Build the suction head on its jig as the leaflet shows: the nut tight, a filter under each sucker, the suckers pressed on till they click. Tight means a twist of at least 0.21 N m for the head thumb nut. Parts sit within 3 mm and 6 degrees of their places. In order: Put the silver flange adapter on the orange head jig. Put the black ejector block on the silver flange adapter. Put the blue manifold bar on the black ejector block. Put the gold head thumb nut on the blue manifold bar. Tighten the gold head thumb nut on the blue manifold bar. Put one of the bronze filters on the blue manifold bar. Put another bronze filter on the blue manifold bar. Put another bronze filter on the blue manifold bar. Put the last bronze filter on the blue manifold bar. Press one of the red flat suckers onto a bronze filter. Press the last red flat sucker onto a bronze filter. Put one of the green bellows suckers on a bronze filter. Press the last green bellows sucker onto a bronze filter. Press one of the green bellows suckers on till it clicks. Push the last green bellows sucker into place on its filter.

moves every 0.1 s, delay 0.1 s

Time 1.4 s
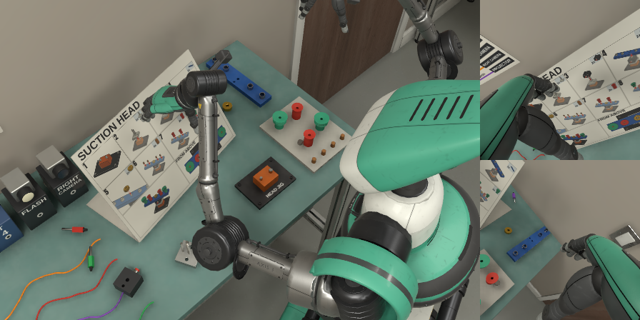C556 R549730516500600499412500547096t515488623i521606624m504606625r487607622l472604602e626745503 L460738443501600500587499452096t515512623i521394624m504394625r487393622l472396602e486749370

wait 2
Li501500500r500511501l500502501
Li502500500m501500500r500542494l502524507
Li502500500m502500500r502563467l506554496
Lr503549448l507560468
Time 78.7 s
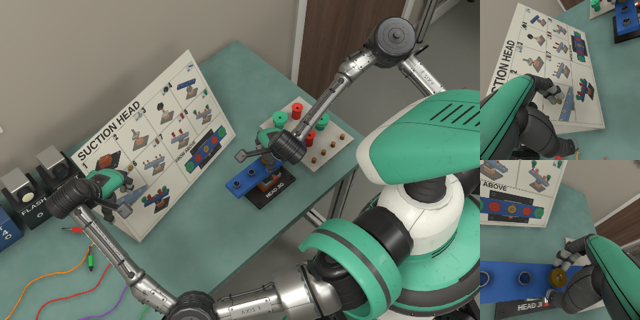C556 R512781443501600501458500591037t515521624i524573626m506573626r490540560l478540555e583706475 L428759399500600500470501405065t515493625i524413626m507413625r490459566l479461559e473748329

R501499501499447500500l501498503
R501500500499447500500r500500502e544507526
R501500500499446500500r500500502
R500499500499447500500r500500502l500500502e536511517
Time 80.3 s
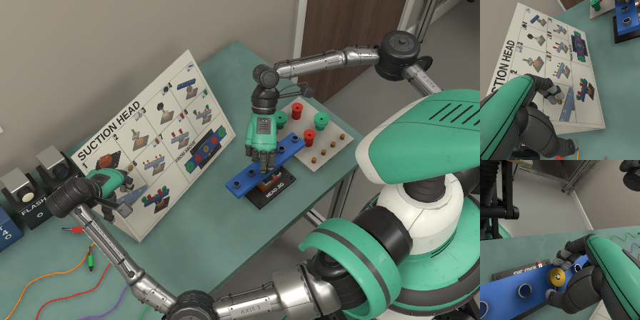C556 R512781443500600500513500401038t515520624i524573626m506573626r490540566l478539560e587731483 L428759400500600500470500405065t515493625i524413626m507413625r490459566l479461559e473748329

R500500500501446499500
R500500500501458499500e468497473
R501500499500479499500
hold
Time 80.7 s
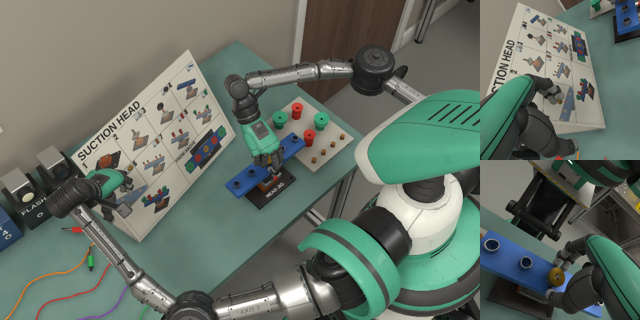C556 R512781443500600500564499423038t515520624i524573626m506573626r490540566l478539560e575732475 L428759400500600500470500405065t515493625i524413626m507413625r490459566l479461559e473748329

R501500501
R500499501501500500500
Rt500505500i500493499m500495500
R500499500501501500500
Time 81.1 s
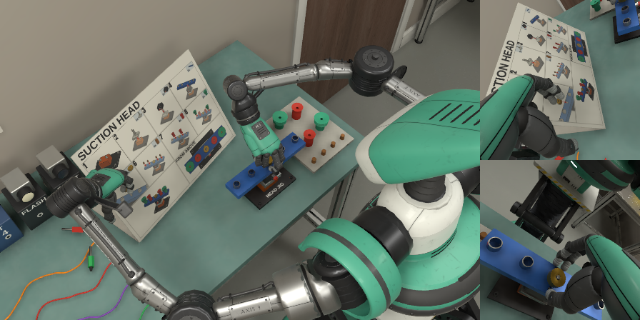C556 R512781443500600500565500424035t515521624i524571626m506572626r490540566l478539560e574731474 L428759400500600500470500405065t515493625i524413626m507413625r490459566l479461559e473748329

R501499501500502500500t500505500i499493500m500494500
R501500501500502500500t500504500i499495500m500494500
R501500500500502500500t500504500i500501500m500494500
R500500500500503500500t500501499i500498499m500499499
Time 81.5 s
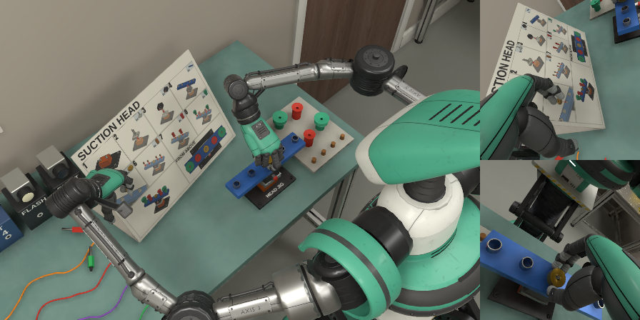C556 R513780443500600500564500423025t515526625i524566626m506566626r490540566l478539560e574731474 L428759400500600500470500405065t515493625i524413626m507413625r490459566l479461559e473748329

R500500501500505500500t500507498i500495499m500497498r500500499l501500499
R500500501500509500500t501512497i499492498m500494497r500500497l501500497
R500500500500520500500t501513497i499492498m500492497
R500500500500536500500t502513497r500500497l501500497e526500521
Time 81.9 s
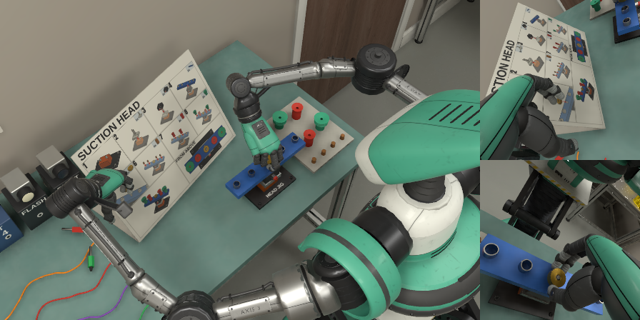C556 R513781443501600500550500413023t515527624i524565625m507566625r490540564l479539557e578732477 L428759400500600500470500405065t515493625i524413626m507413625r490459566l479461559e473748329

R500500501500546500500t502514496i499492498m499492497r500500497
R500499501500549500500r500500497l500500498e541496525
R500499501500550500500i498492498r500500497l500500498
R500500500500550501500r500500497l500500498e541487518
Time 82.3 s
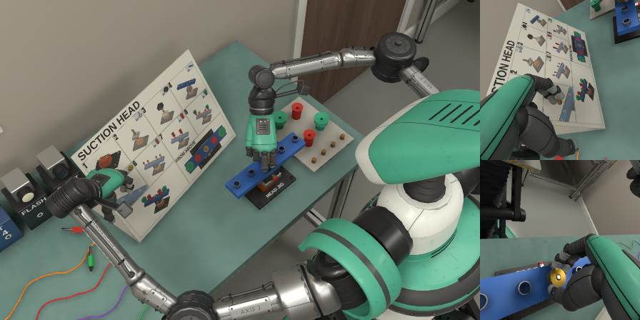C556 R513781443501600501483501401022t515528624i525565625m506566625r490540560l479539554e593730487 L428759400500600500470501405065t515493625i524413626m507413625r490459566l479461559e473748329

R500500500500550501500
R500500501500550501500r500501498l500501498
R499500500500548500500e525466502
R499500500500543500500
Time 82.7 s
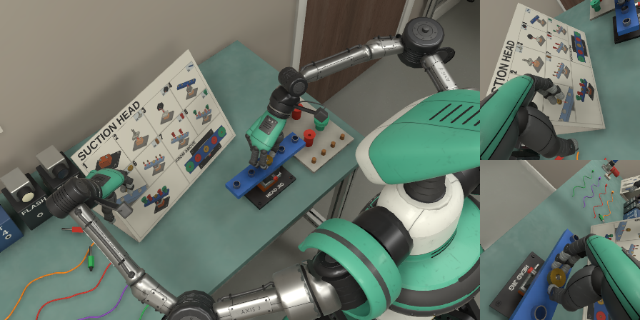C556 R513781443501600500423501437022t515527624i524564625m506565625r490540558l479540552e607720490 L428759400500600500470500405065t515493625i524413626m507413625r490459566l479461559e473748329

R499500500501540501500r500501499l500501499e506457490
R500500501501539501500
R500500501500538500500e496486494
R500500501500540500500r499501499l500501499e489501497
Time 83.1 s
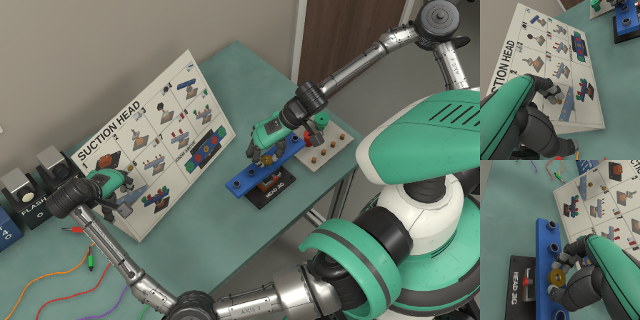C556 R513781443501600500401501488022t515527624i524564625m506565625r490541557l478541551e608707487 L428759399500600500470501405065t515493625i524413626m507413625r490459566l479461559e473748329

R500500501500545500500
R499500501500541500500
R499500501501524501500
R500500501501508500500
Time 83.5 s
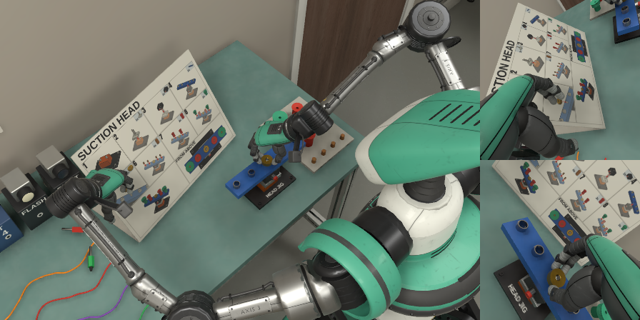C556 R513781443500600500408500538022t513527624i524563625m506565625r490542556l478542551e601707484 L428759399500600500470500405065t515493625i524413626m507413625r490459566l479461559e473748329

R500500501t505515496m500494498r500501500
hold
R500500501500501500500t506522494i498490497m500491497l501500501
R500500500500505500500t506533487i497484494m500486494
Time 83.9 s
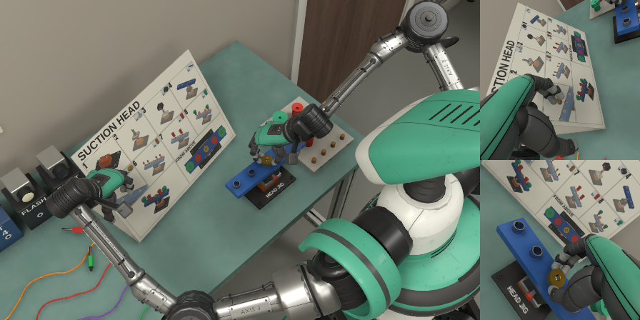C556 R513781443500600501408500540022t514527624i524563625m506564625r490543556l478542551e600706484 L428759400500600500470500405065t515493625i524413626m507413625r490459566l479461559e473748329

R500500499500508500500t506535486i497483494m500485494
R499500499499510500500t506535485i497481493m499484493
R500500500499511500500t507535485e491494493
R500500500500512500500t508535485i497482493
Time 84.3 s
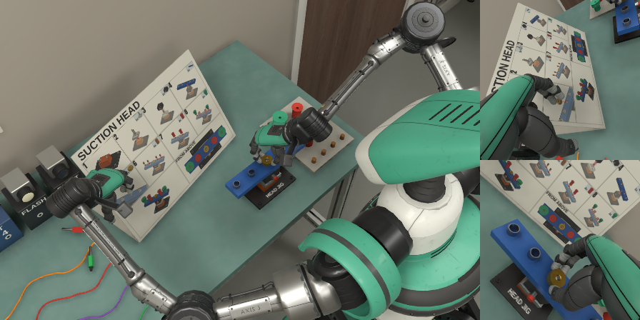C556 R513781443500600500415500552020t512528624i524563625m505564625r490543556l478542551e597705482 L428759400500600500470500405065t515493625i524413626m507413625r490459566l479461559e473748329

R500500500500512499500
R500500500500512499500
R500500500500513500500
R500500500500513500500t510535485
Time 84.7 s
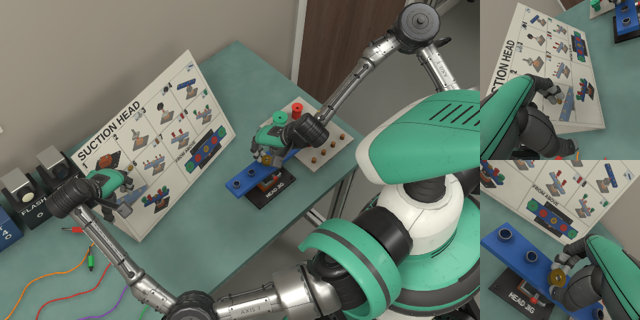C556 R513781443500600500425500566020t512528624i524563625m505564625r490543556l478542551e593704480 L428759400500600500470500405065t515493625i524413626m507413625r490459566l479461559e473748329

R500500500500512500500
R500500500500512500500
R500500500500512500500
R500500500500512500500
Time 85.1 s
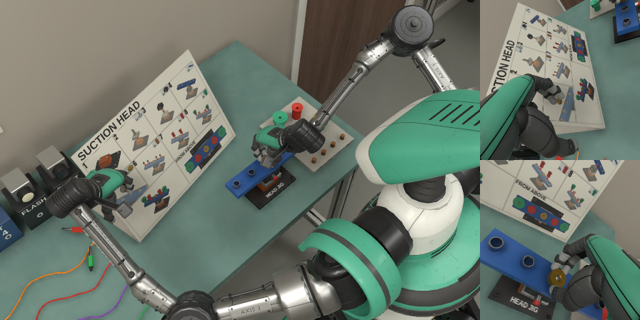C556 R512781443500600500438500578020t512528624i524563625m505564625r490543556l478542551e589704477 L428759400500600500470500405065t515493625i524413626m507413625r490459566l479461559e473748329

R500500500500512499500
R500500500500513499500t512535485i496482493
R500500500500512500500
R501500500500508500500
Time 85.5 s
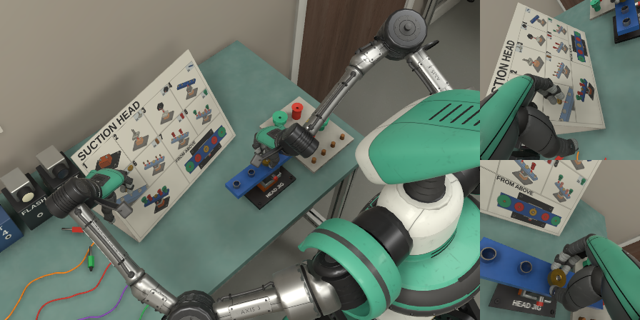C556 R512781443500600500452500588020t512528624i524563625m505564625r490543556l478542551e585705475 L428759400500600500470500405065t515493625i524413626m507413625r490459566l479461559e473748329

R501500500500505500500
R500500500500499500500
hold
hold
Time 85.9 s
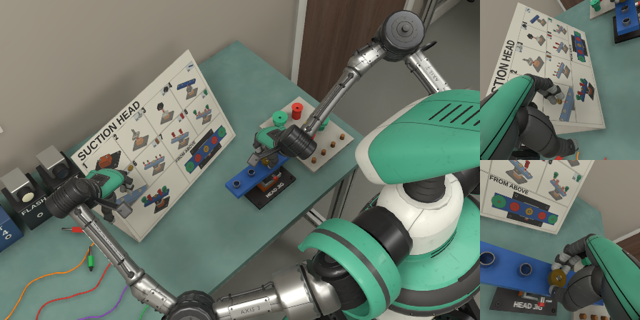C556 R512781443500600500453500588020t513528624i523563625m505564625r490543556l478542551e584705475 L428759400500600500470500405065t515493625i524413626m507413625r490459566l479461559e473748329

hold
hold
R500500500500502500500t512536484i497481492
R501500500500504500500
R500500500500506500500
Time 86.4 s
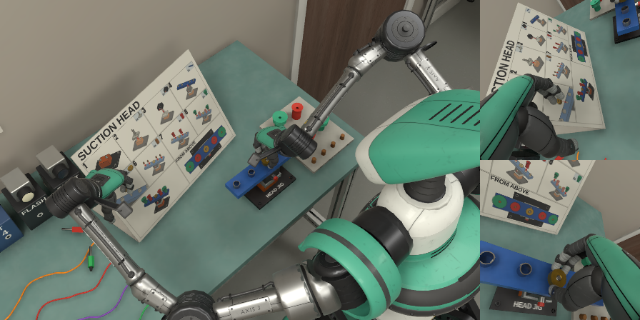C556 R512781443500600500454500589020t513528624i524563625m505564625r490543556l478542551e585705475 L428759400500600500470500405065t515493625i524413626m507413625r490459566l479461559e473748329

R500500500500506500500
R500499500500504500500
R501500500500503500500
hold
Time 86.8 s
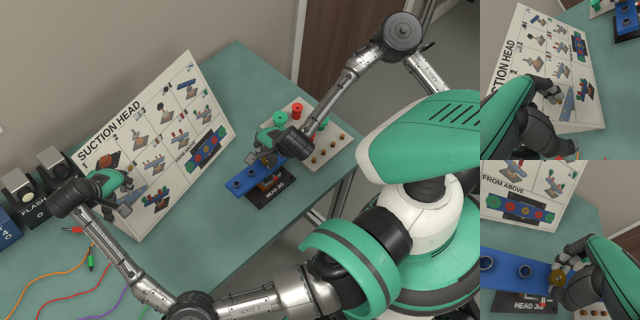C556 R512781443500600500459500591020t514528624i524562625m505564625r490543556l478542551e583705474 L428759400500600500470500405065t515493625i524413626m507413625r490459566l479461559e473748329

R501500500500502500500
R501499500500503500500
R500500500500500500500
hold
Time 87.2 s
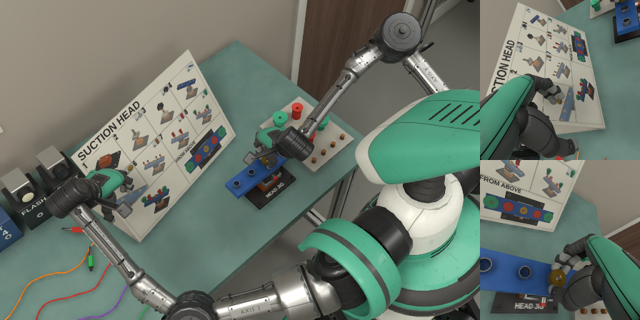C556 R512781443500600500461500592020t514528624i524562625m505564625r490543556l478542551e583705474 L428759400500600500470500405065t515493625i524413626m507413625r490459566l479461559e473748329

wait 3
R501499500t507523492i498488496m500490496
Rt501504499i500498499m500498499
R500499500t500499500i500501500m500501500
Rt500499500i499501500m500501500
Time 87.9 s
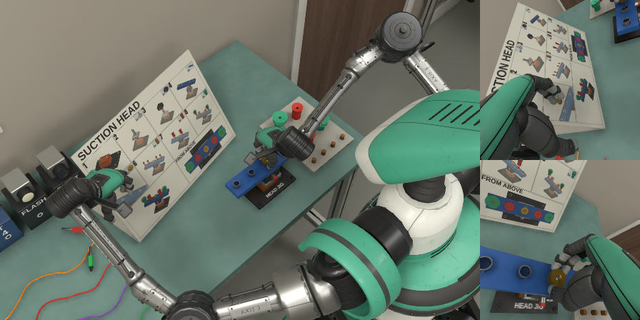C556 R512781443500600500460500592022t514527624i524563625m505565625r490543556l478542551e583705474 L428759400500600500470500405065t515493625i524413626m507413625r490459566l479461559e473748329

Rt501499500i499502500m500501500
Rt501498500i500502500m500502500
Rt501493500i500508500m500507500r500499502l500499502
R501499500t501492500i500510500m501509500r500497503
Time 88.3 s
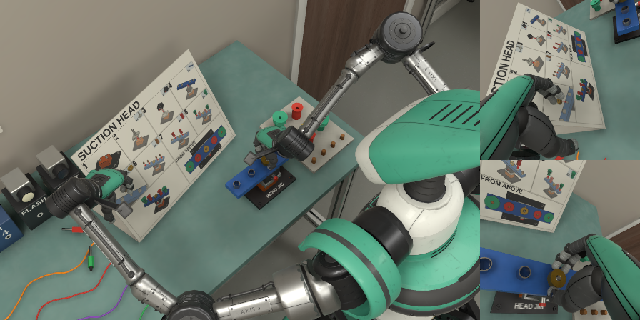C556 R512780443500600500460500592028t514524624i524566625m505568625r490543556l478542551e583705474 L428759400500600500470500405065t515493625i524413626m507413625r490459566l479461559e473748329

R501497500t501495500m501506500r500498506l501498505
R500490500500499500500i500503500r500499504l500499504
R500482499l500500503
R501474499r500500502l500500502
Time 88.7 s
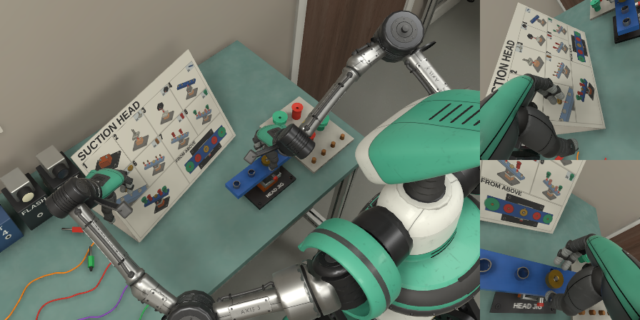C556 R512777443500600500460500591042t515518624i524575625m506575625r490540562l478540557e584704474 L428759400500600500470500405065t515493625i524413626m507413625r490459566l479461559e473748329

R501470500r500500502
R500473500r500500502l500500501
R500480500r500500502l500500501e505491498
R500488500r500500502e504492498
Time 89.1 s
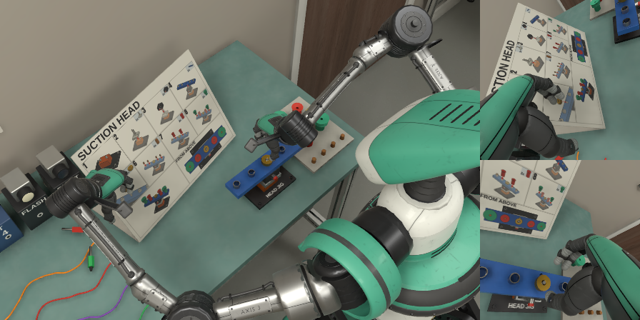C556 R512766443500600500460500591042t515518624i524575625m506575625r490540565l478540558e587700474 L428759400500600500470500405065t515493625i524413626m507413625r490459566l479461559e473748329

hold
Rl501499501
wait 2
Rt500498501i500504501m500497498
Rt500489502i498513502m499483489
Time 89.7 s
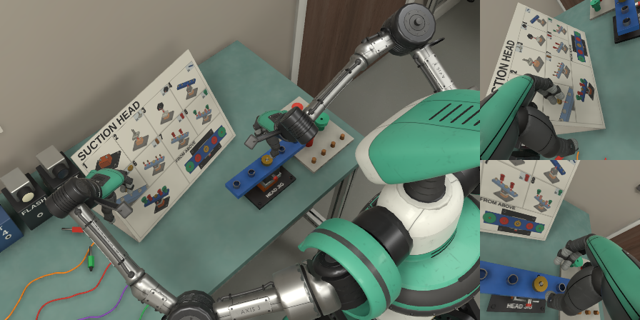C556 R512765443500600500460500591042t515518624i524575625m506575625r490540566l479539560e587699473 L428759400500600500470500405065t515493625i524413626m507413625r490459566l479461559e473748329

Rt500479501i495523501m499473472
Rt500475498i494524497m500476462
Rt500482497i494515496m501487468
Ri498507498m501496483
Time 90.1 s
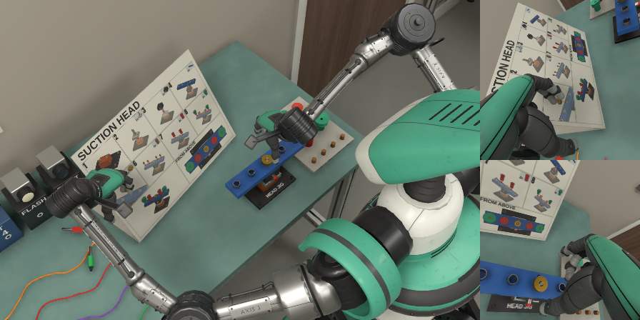C556 R512765443500600500460500591064t515494625i518600626m505545589r490540566l479539560e587699473 L428759400500600500470500405065t515493625i524413626m507413625r490459566l479461559e473748329

Ri498505498m501498493
Rm500500494
hold
R501500501500499500500t500506501i499492501
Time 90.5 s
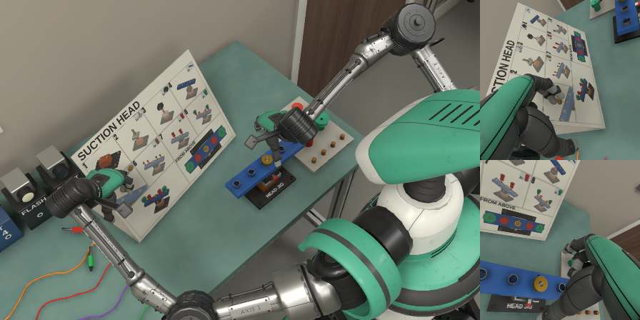C556 R512765443500600500460500591071t515488623i516605624m506543576r490540566l479539560e587699473 L428759400500600500470500405065t515493625i524413626m507413625r490459566l479461559e473748329

R509503506500493500500t500512501i499486502
R518506512500486500500t500515501i500484501
R525508517500478500500t500512500i500487500
R528509519500473500500t500512500i500488500
